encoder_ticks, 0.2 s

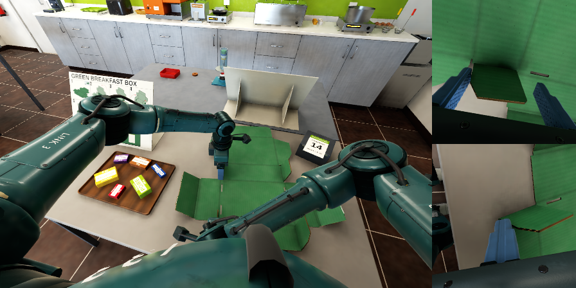R joints 75 -1 -120 115 46 -80 29, 264 46 52, 31 5 -95, 94 16 31, 0. L joints 78 16 -106 67 86 -67 -28, 528 86 56, 1 0 -100, -99 -14 -1, 88. Torso joints 492. Base. Head 12 45. Camera 108 17 602, 69 15 -71, 21 -98 0
2896,2035,683,3354,2566,1139,2378,0,2938,2231,837,2814,3029,1283,1730,88,492,0,0,2048,2185,2560

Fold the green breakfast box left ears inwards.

2915,2025,674,3368,2510,1100,2410,0,2951,2249,838,2869,3030,1268,1767,85,492,0,0,2048,2184,2559
